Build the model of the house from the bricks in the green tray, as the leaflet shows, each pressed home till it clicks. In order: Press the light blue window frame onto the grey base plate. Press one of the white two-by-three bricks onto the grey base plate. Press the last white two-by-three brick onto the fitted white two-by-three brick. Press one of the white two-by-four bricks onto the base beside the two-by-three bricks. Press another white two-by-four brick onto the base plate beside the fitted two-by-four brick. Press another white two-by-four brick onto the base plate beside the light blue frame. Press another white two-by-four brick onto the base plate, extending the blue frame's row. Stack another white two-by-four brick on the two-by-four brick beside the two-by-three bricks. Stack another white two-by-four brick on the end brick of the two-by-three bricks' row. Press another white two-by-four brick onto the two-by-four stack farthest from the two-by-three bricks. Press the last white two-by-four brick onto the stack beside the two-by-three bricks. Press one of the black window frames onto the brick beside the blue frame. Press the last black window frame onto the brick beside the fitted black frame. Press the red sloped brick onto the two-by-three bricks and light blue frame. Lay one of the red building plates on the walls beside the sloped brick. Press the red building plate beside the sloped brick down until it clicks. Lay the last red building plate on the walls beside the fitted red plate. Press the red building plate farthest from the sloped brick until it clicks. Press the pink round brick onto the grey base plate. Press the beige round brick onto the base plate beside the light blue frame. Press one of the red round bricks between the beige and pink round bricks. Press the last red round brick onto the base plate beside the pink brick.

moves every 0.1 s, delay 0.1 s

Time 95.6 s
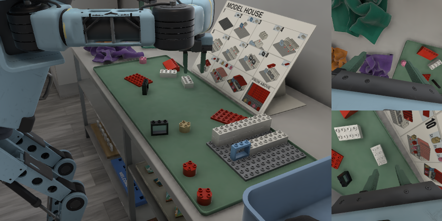C530 R523605505500600501600500509046e505547430 L480584600500600500544500410110e406529619

R493511512500495500500
R497508505500498500500
R499505501
hold
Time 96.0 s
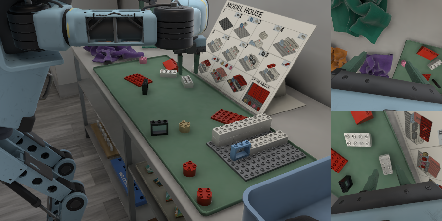C530 R521609509500600501599500516046e505549434 L480584600500600500544500410110e406529619

hold
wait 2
R500504501
R499509501
R499515501500501500500
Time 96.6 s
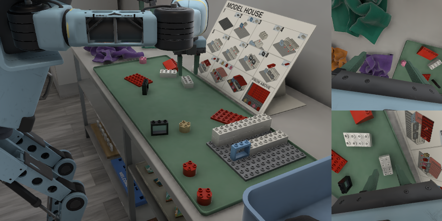C530 R521611509500600502599500516046e505550434 L480584600500600500544500410110e406529619

R500517501
R500516500
R500511500
R500506500
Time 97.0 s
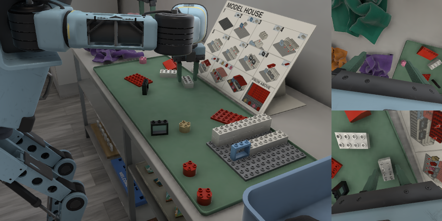C530 R521617510500600502599500515046e505553434 L480584600500600500544500410110e406529619

hold
hold
hold
R500500500500500500460
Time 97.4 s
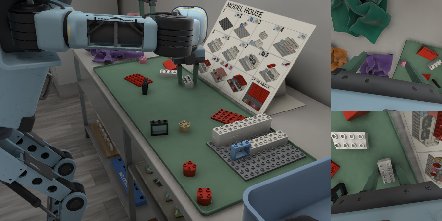C530 R521618510500600502599500515046e505554434 L480584600500600500544500410110e406529619

R500500500500500500460
R500500500500500500462
hold
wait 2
R500496500
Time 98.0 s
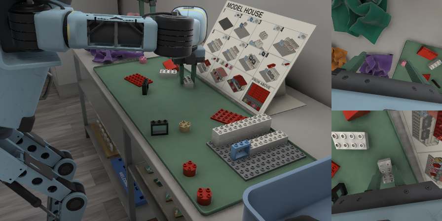C530 R521618510500600502599500515030e505554434 L480584600500600500544500410110e406529619

R500490500
R502481497500502499500e501487497
R505470491500504500500
R512467480500509500500
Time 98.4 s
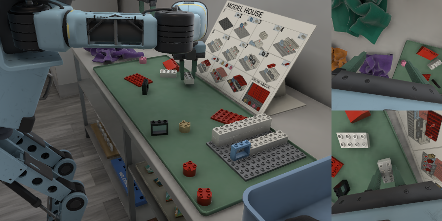C530 R522610508501600502599499512030e505549432 L480585600500600500544500410110e406530619

R520472466500515500500
R525482456500520501500
R526491453500522501500e494495463
R527496452500522500500e493496466
